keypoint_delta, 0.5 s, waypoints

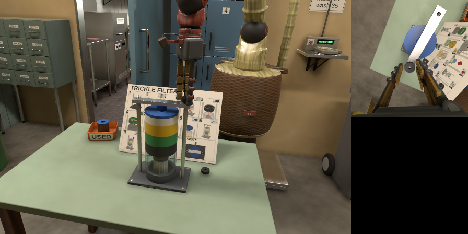R 43 245 735, 0 100 1, -34 -1 94, 40. Camera 572, 1 40 92, 100 -4 0

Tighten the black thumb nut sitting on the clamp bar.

R500500499506500503494500498
